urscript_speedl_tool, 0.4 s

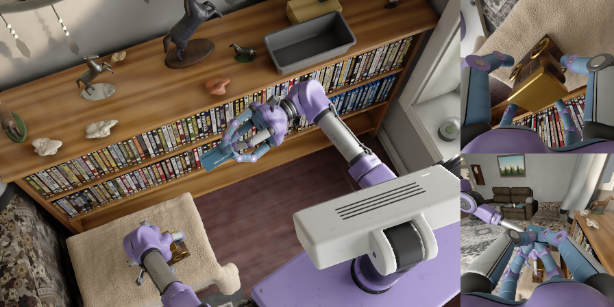R -54 1318 588, -83 0 -56, -40 71 58, 0, tips 0 -8 177, 8 3 178, -7 6 176, -16 -4 171. L -298 1787 425, 4 99 16, -88 11 -47, 126, tips 0 73 179, 72 0 179, 0 -73 179, -73 0 179. Camera 2257, -3 92 40, 100 4 0

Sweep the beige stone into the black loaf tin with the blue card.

speedl(in_tool([0.000, 0.000, 0.000, 0.00, 0.00, 0.00]), a=5) # right
rq_move(255) # right
set_thumb([0.000, 0.000, 0.000]) # right
set_index([0.000, 0.000, 0.000]) # right
set_middle([0.000, 0.000, 0.000]) # right
set_ring([0.000, 0.000, 0.000]) # right
speedl(in_tool([-0.013, 0.001, -0.165, 0.11, -0.04, 0.00]), a=5) # left
rq_move(109) # left
set_thumb([0.000, -0.037, 0.000]) # left
set_index([-0.037, 0.000, 0.000]) # left
set_middle([0.000, 0.000, 0.000]) # left
set_ring([0.038, 0.001, 0.001]) # left
